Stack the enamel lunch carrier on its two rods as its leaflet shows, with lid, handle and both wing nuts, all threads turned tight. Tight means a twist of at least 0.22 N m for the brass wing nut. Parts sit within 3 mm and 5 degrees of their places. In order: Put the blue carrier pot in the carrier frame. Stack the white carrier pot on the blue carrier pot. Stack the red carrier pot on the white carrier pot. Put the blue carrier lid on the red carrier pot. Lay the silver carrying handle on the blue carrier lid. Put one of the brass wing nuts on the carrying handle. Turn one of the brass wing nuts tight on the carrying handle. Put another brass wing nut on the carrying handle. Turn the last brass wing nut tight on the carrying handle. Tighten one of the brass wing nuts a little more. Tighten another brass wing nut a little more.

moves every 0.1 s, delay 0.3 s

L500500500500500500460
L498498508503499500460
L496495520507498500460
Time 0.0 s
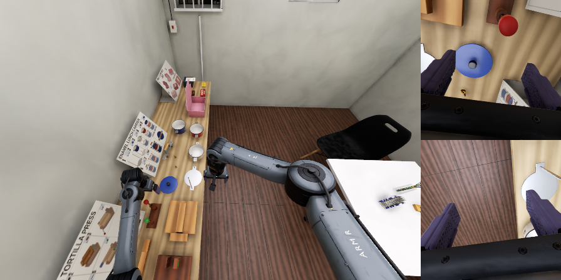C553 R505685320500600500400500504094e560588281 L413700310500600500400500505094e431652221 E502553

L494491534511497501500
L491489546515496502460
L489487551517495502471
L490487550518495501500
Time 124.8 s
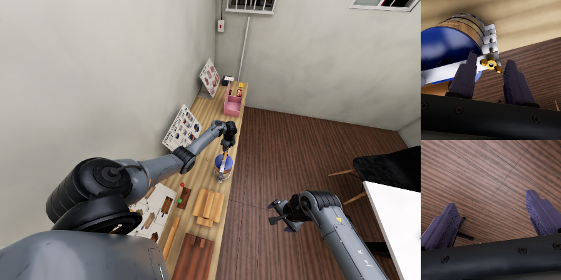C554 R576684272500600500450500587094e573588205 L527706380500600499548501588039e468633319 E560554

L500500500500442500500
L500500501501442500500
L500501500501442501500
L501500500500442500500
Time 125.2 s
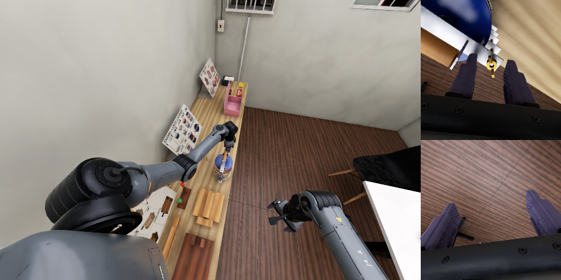C554 R577684272500600500450500587094e573588205 L527706380500600499472501596039e469636313 E560554

L501499501500442500500
L500499500500442501500
L500500500501442501500
L500500500501442500500
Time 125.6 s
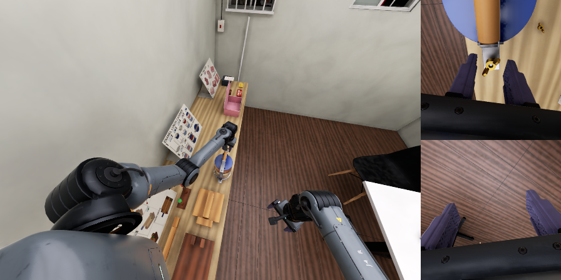C554 R577684272500600500451500587094e573588205 L527706380501600500407501538039e471638309 E560554

L500500500500442500500
L500500500500442500500
L500500500500442501500
L500500500500442501500
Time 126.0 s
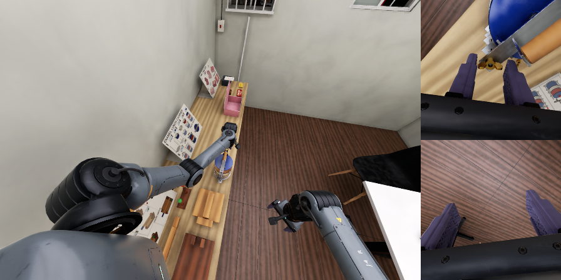C554 R576684272500600500450500587094e573588205 L527706380501600500419500442039e478635308 E560554

L500499500500442501461
L500500500500442500500
L500500500500446500500
L500500499500467501500
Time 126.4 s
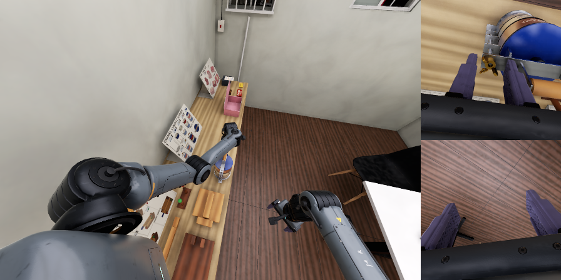C554 R577684272500600500450500587094e573588205 L527706380500600500484500401039e484631309 E560554

L500499500500493501500
L499500500500524500500
L500500500500548500500
L500500500500558500500
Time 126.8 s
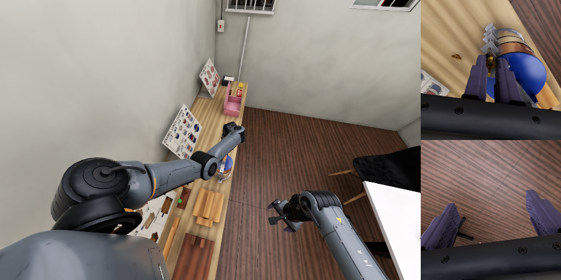C554 R577684272500600500450500587094e573588205 L527706380500600500545500411009e491624311 E560554

L500500500500560500500
L500500499500560500500
L500500499500560500500
L499500499500560500500
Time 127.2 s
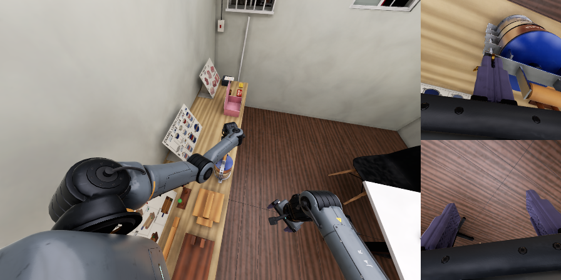C554 R576684272500600500450500587094e573588205 L527706380500600500478500402003e486629310 E560554

L499500499500561500500
L499500499500561501500
L499500499500560501500
L499500499500560500500
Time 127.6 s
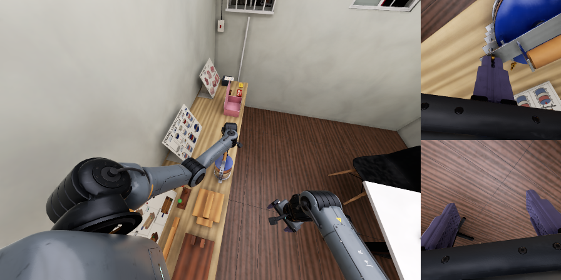C554 R577684272500600500450500587094e573588205 L527706380501600501410501456003e479635308 E560554

L499500498500560500500
L499500499500560500500
L499500499500560500500
L499500499500560501500
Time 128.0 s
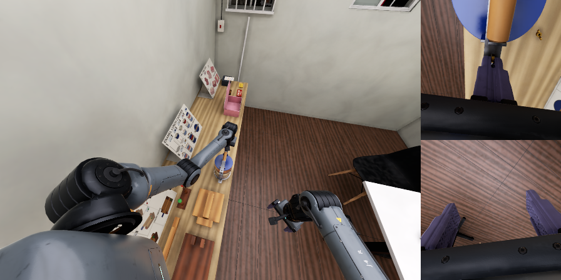C554 R577684272500600500450500587094e573588205 L527706380501600500415500553003e472638309 E560554

L499500499500560501500
L499500499500560500500e495491516
L499500499500560501500
L499500500500560501500
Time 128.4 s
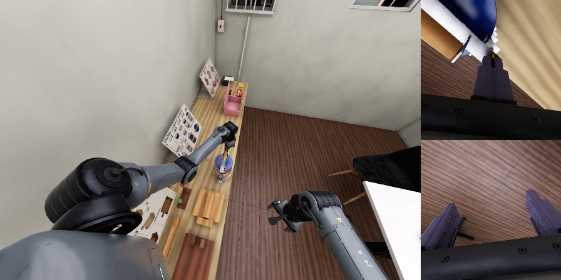C554 R577684272500600500450500587094e573588205 L527706380501600500489500599003e469637313 E560554

L499500500500560501500
L499500500500560501500
L499500500500560501500e500486517
L499500500500560500500
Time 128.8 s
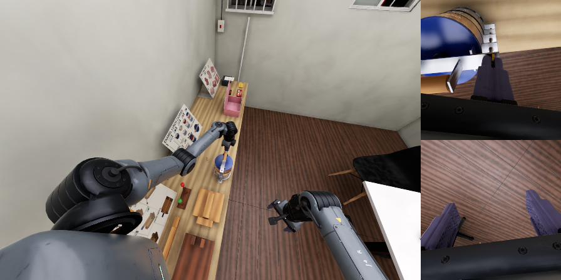C554 R576685272500600500450500587094e573588205 L527706380501600500562500578003e468633319 E560554

L499500501500560500500
L499500501500560500500
L499500501500559500500
L500500501501559500500
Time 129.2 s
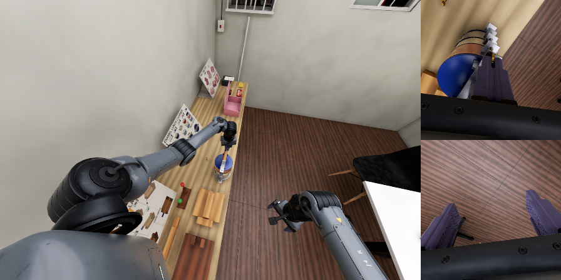C554 R576684272500600500450500587094e573588205 L527706380500600499600500500003e468626327 E560554

L500500501501555500536
L500500501500535500500
hold
hold
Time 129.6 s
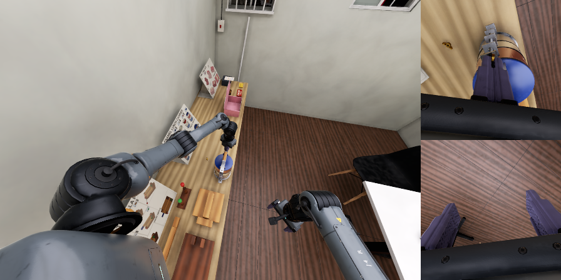C554 R576684272500600500450500587094e573588205 L527706380500600500563500422003e469619332 E560554

hold
hold
hold
hold
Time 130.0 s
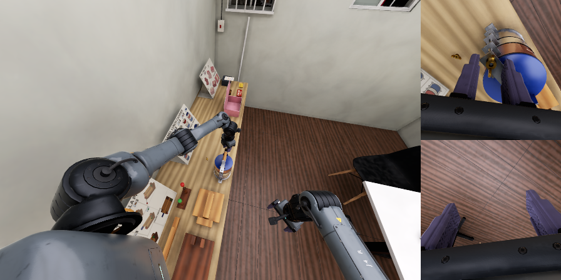C554 R577684272500600500450500587094e573588205 L527706380500600500546500411038e470617333 E560554

L497487499500496500491e493505499
L492476499500490500500
L474488499501479500500
L456506497500469500500
L446519495499466500500
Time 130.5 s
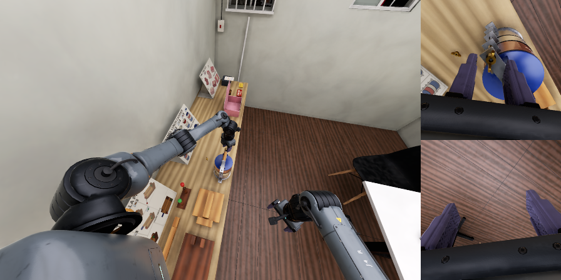C554 R577684272500600500450500587094e573588205 L526702380500600500550500413039e469618333 E560554

L449522496500469500500
L461518497500476500500
L472513498500483500500e480511490
L486506500500491500500
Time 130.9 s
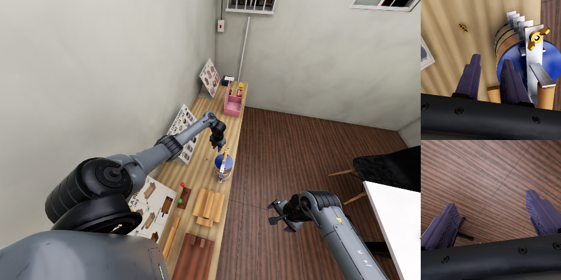C554 R576684272500600500450500587094e573588205 L507705379500600500582500443030e454626331 E560554

hold
L501500500
hold
hold
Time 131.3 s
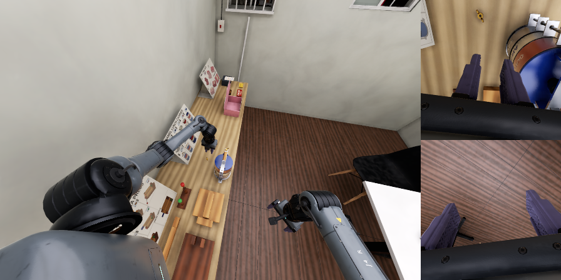C554 R576685272500600500451500587094e573588205 L497710378500600500593500463030e443632327 E560554

hold
B504501500
B516504500
B531508499
B543511499
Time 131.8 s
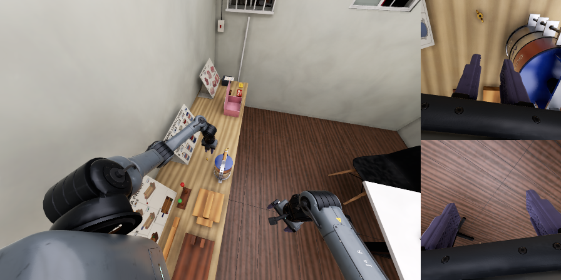C554 R577685272500600500450500587094e573588205 L497710378500600500593500462030e443632327 E560554

B547513499
B545512499
B535509499
B520505500
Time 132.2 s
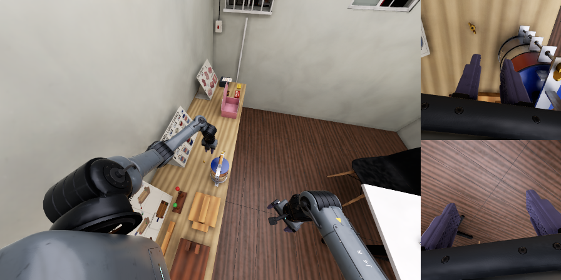C554 R576685272500600500451500587094e573588205 L497710378500600500593500462030e443632327 E560554

hold
hold
hold
hold
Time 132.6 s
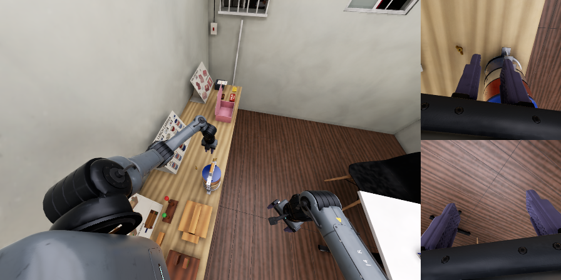C554 R577684272500600500450500587094e573588205 L497710378500600500593500462030e443632327 E560554

hold
hold
L492509498500495500500
L484519495500489500500
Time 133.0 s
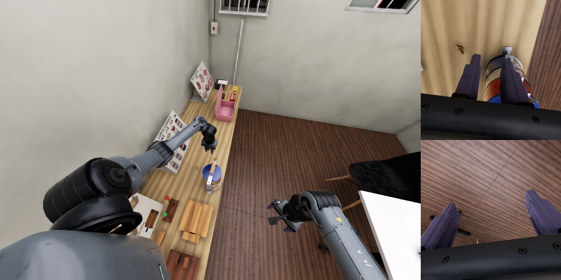C554 R576685272500600500450500587094e573588205 L497710378500600500593500462030e443632327 E560554

L475530491500484500500
L471536490500480500500
L468538490500478500500
L468539491500478500500
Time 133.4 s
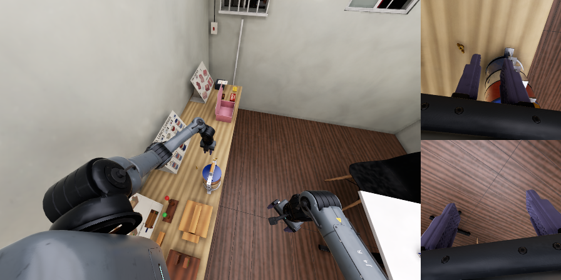C554 R577684272500600500451500587094e573588205 L493714377500600500595500470030e440633325 E560554

L469541491501478500500
L473541491501478500500e491510483
L481536493500482500500e500508488
L489528496500486500500e506504494
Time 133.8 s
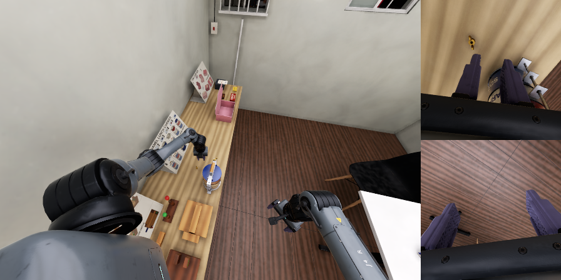C554 R576685272500600500450500587094e573588205 L480731373500600499600500502030e431638319 E560554

L496515500501492500500
hold
hold
hold
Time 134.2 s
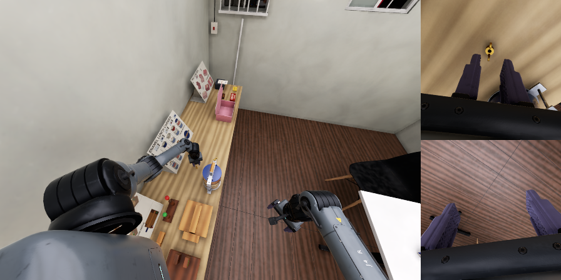C554 R576684272500600500451500587094e573588205 L471746370500600499596500529030e431641314 E560554

L501511499
L501521498
L501522498
L500519500
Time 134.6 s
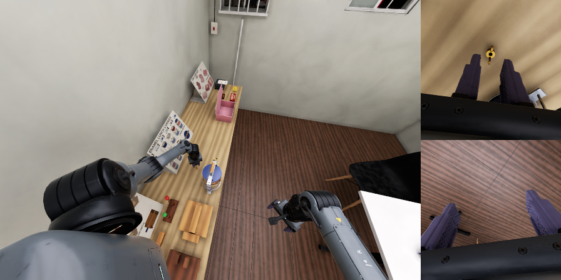C554 R576685272500600500451500587094e573588205 L471748370500600500595500531030e431641314 E560554

L500511501
hold
hold
hold
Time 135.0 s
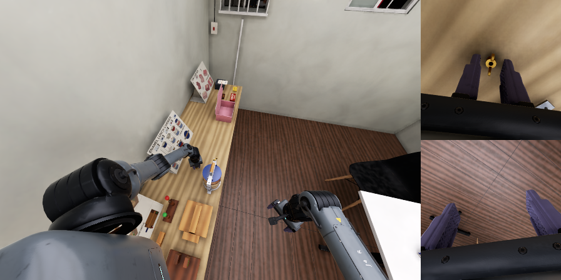C554 R577685272500600500450500587094e573588205 L471758369500600500595500531030e440640317 E560554

hold
L500500500500499500470
hold
hold
hold
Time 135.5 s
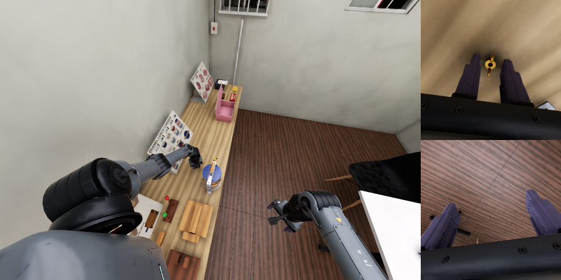C554 R577685272500600500450500587094e573588205 L471757370500600500595500531030e440640317 E560554

hold
hold
hold
hold
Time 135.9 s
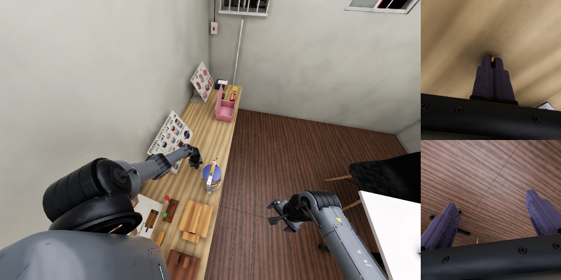C554 R577685272500600500450500587094e573588205 L471758370500600500595500532003e440640317 E560554

L501489500500494500500
L503478501500486500500
L506471501500473500500
L512468502500460500500e494512478
L516467503499454500500e506513476
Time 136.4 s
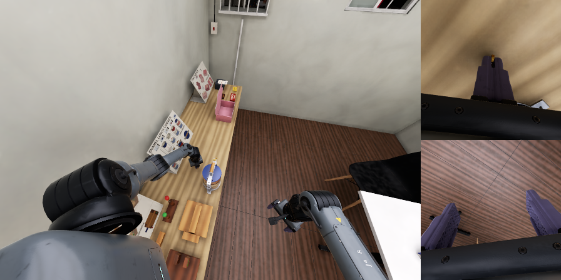C554 R577685272500600500451500587094e573588205 L472754370500600500592500538003e438640316 E560554

L519466504499452500500e515513477
L520466505500452500500e520511477
L521467504500452501500e524509479
L522467504500452501500
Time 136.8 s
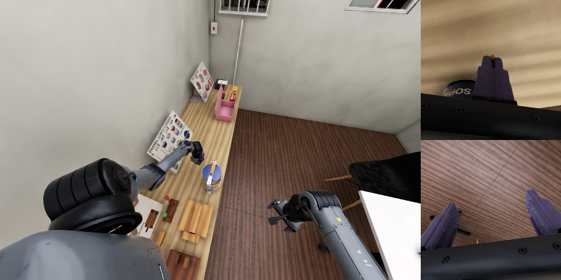C554 R576685272500600500450500587094e573588205 L478738371500600500546500589003e436646305 E560554

L522466505500452500500
L521466505500453500500
L520467504500453500500
L521467504500454500500
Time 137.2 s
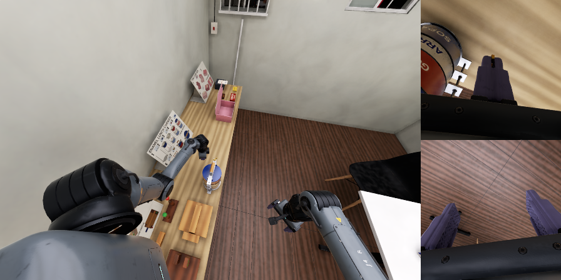C554 R577684272500600500451500587094e573588205 L486725373500600500484500599003e444649298 E560554

L520469504500456500500
L516474504500463500500
L512481503500472500500
L508487502500482500500
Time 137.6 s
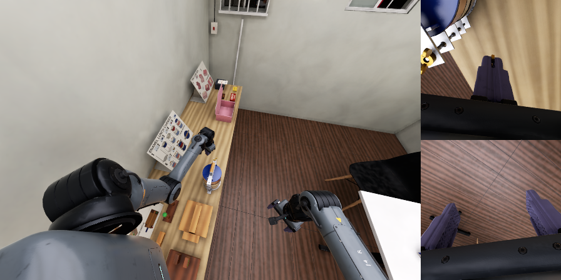C554 R576684272500600500450500587094e573588205 L495710375500600500423500564003e452649295 E560554

L504492501500490500500
L502497501500496500500
hold
L500500500500500500500
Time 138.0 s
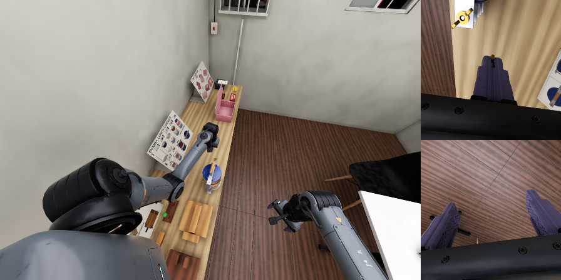C554 R577684272500600500450500587094e573588205 L500702376500600500404500529003e456648297 E560554

hold
L500500500
hold
B499497502
B499490509
B498480518
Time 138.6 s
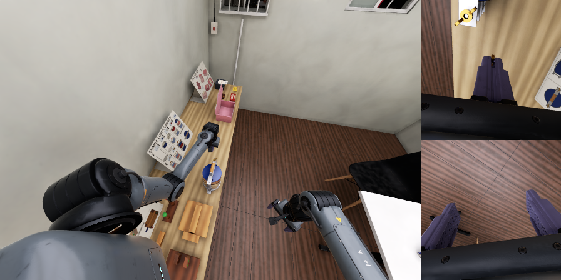C554 R577684272500600500450500587094e573588205 L500702376500600500404500528003e456648297 E560554

B498469527
B498459535
B498451542
B497444548
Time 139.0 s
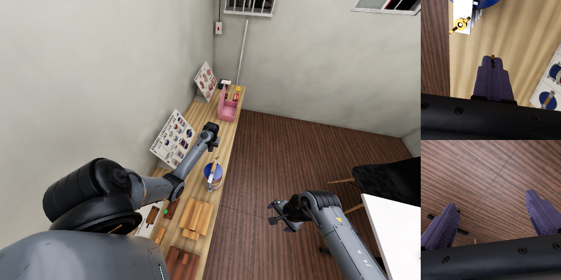C554 R576684272500600500451500587094e573588205 L500702376500600500404500529003e456648299 E560554

B497439553
B498436556
B498435557
B498435557
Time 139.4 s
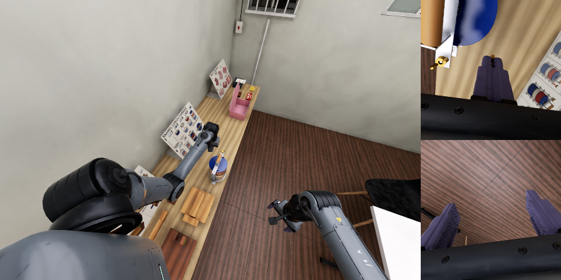C554 R576684272500600500451500587094e572588206 L500702376500600500404500529003e456648300 E560554

L500500500500500501500 B498437555
B498441551
B497447546
B497454540
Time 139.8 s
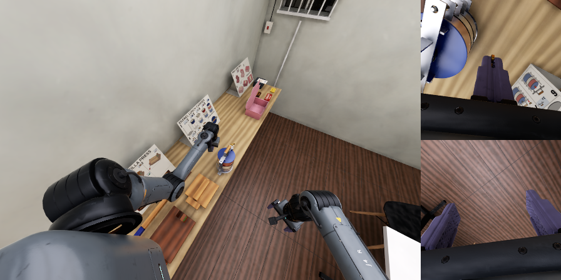C554 R576684272500600500450500587094e572588206 L500702376500600500404500529003e456648300 E560554

B498462533
B499472525
B499482516
B499493507
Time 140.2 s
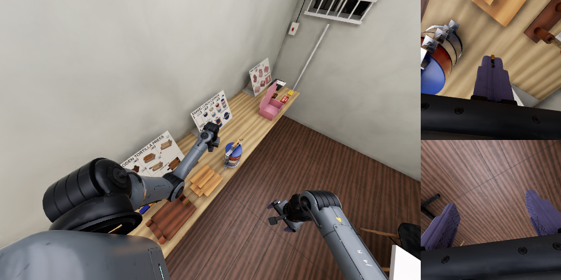C554 R576684272500600500450500587094e572588205 L500702376500600500404500529003e456648299 E560554

hold
hold
hold
hold
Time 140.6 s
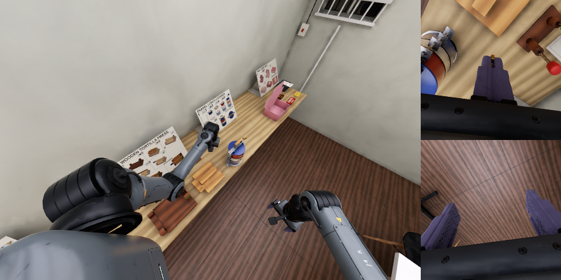C554 R577684272500600500450500587094e573588205 L500702376500600500404500529003e456648297 E560554

hold
L501494500500488500500
L503489500500474500500
L508487500500462500500
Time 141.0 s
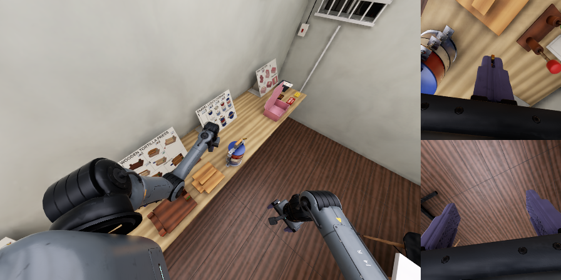C554 R576684272500600500450500587094e573588205 L500702376500600500404500529003e456648297 E560554

L514488500500454500500
L519490499500451500500
L521493499500451500500
L523496500500451500500
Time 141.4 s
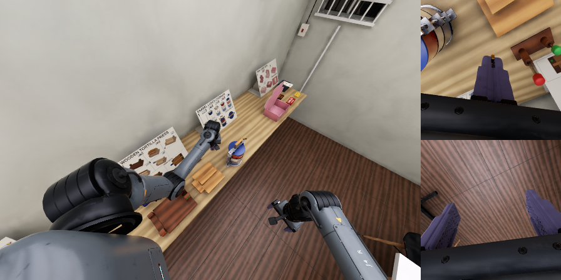C554 R576684272500600500450500587094e573588205 L504697376500600500403500475003e457647300 E560554

L525498499500450500500
L527498499501449500500
L527499499501450500500
L527500499500450500500
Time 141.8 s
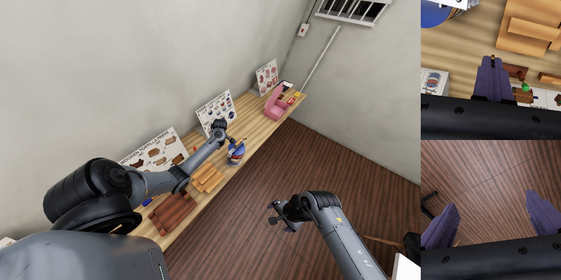C554 R576684272500600500450500587094e573588205 L512695376500600500439500420003e461644303 E560554

L527500499500451500500
L525499499500456500500
L521499499500462500500
L515500499500473501500
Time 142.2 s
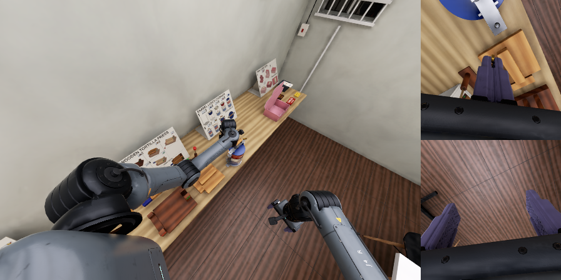C554 R576684272500600500450500587094e573588205 L524694375500600500513500401003e473638308 E560554

L509500500500484501500
L504500500500493500500
hold
L500500500500500500500
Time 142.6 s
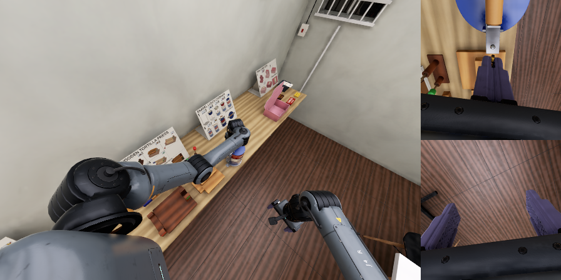C554 R577684272500600500450500587094e573588205 L532694375499600500559500419003e485630309 E560554

hold
L500501500
L500508500
L500516500
L501518500
L501517500
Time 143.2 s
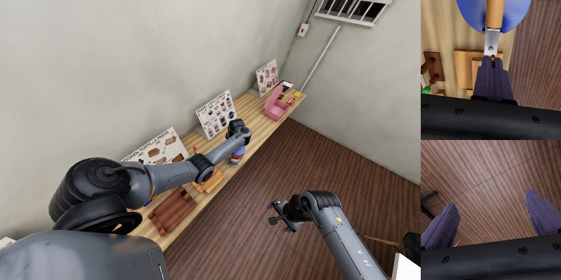C554 R576684272500600500450500587094e573588205 L533695375499600500562500422003e488628309 E560554

L500513500501499499500
L500508500
L500505500
L500504501
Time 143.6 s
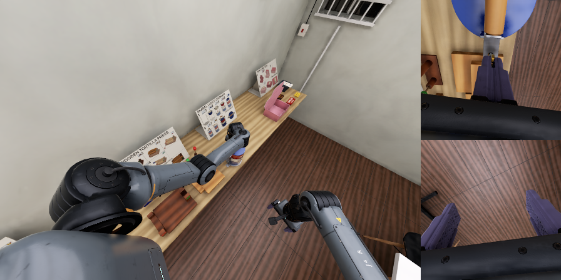C554 R577684272500600500451500587094e573588205 L533702375499600499562500422003e489628308 E560554

hold
hold
L500501499
hold
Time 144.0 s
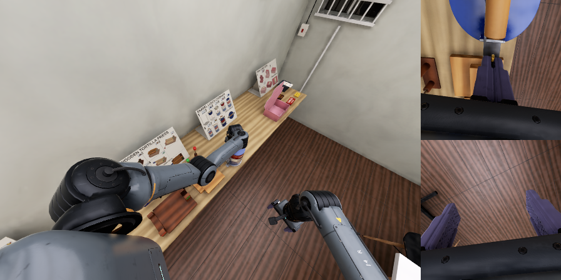C554 R577684272500600500450500587094e573588205 L533705375500600500563500422003e489628307 E560554

L500501499500504501500
L500501499500520501500
L500502500500537500500
L500502500499545500500
L500501500500547500500
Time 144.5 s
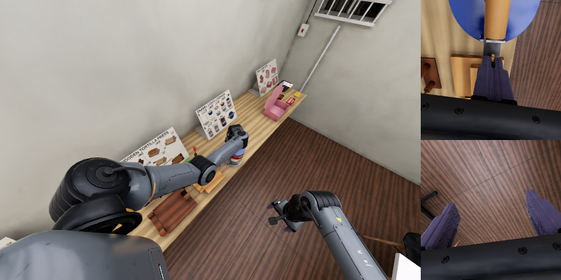C554 R577684272500600500450500587094e573588205 L533705375500600501561501421003e489628307 E560554

L500501499500547500500
L500500499500547500500
L500500499500547500500
L500501500500547500500
